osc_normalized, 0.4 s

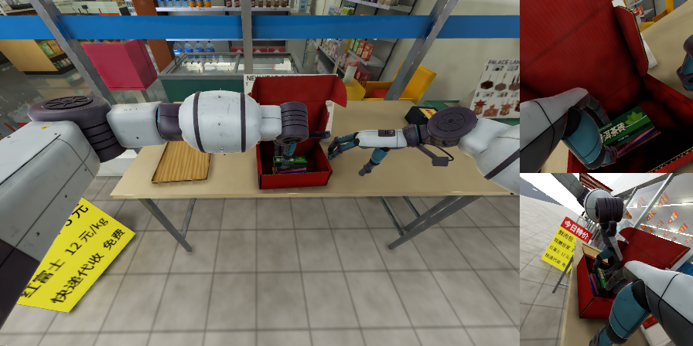R 659 -305 920, 13 28 -95, 39 87 31, 102, tips 22 -4 154, 30 117 155, 5 121 155. L 721 -88 881, -2 1 -100, -100 -8 2, 47, tips 21 -24 153, 30 -91 155, 6 -92 154. Base. Head 0 48. Camera 229 0 1344, 67 0 -74, 0 -100 0

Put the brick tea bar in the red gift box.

[-0.003, 0.011, -0.015, 0.000, 0.000, 0.000, -0.46, 0.001, 0.034, 0.002, 0.000, -0.019, 0.000, 0.000, -0.023, 0.000, -0.002, 0.003, -0.101, 0.000, 0.000, 0.000, 0.45, -0.002, 0.042, 0.009, 0.001, -0.025, 0.005, -0.001, -0.019, 0.007, 0.000, 0.000, 0.000, 0.000, 0.000]
